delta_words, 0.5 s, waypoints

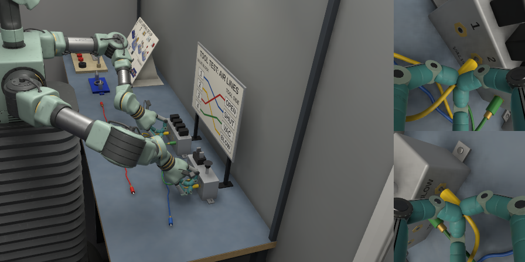R 63 924 1141, 58 78 22, -73 62 -28, 2, tips 0 -6 128, 10 3 133, -10 3 133. L -65 924 1488, 64 73 24, 68 -69 26, 2, tips 0 6 128, 10 -4 133, -10 -4 132. Base. Camera 974, 5 52 86, 100 -9 0

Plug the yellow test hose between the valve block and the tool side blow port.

R right 17 up 1 away 6 cw 1 tipright 2 close 2t500505497i481492484m520493483 L right 16 up 1 away 8 tipright 1 close 2t500498500i481507483m519506484 B500500500
